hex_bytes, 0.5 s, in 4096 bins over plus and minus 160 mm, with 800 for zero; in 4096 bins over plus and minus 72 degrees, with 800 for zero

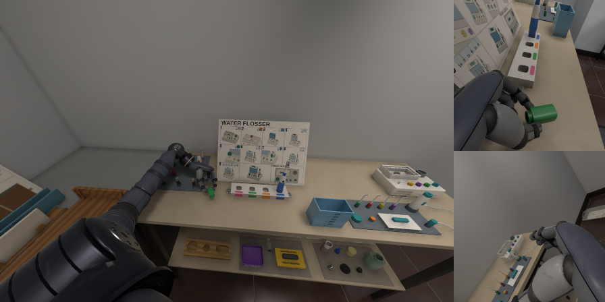R 550 277 -127, -14 21 97, 99 -3 15, 96, tips 15 -12 123, 21 106 124, 4 106 125, -13 107 122, -28 104 102. L -75 521 440, 24 71 -66, -94 0 -34, 9, tips 15 -30 124, 15 -64 125, 7 -44 63, -10 -42 56, -22 -41 51. Base. Head 36 36. Camera 567, 0 59 81, 100 0 0

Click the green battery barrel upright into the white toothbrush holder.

80080080080080080000080080080080080080080080080080080080080080080089C7F67BE76064E8D8FFF800800800800800800800800800800800800800800800800800800800800
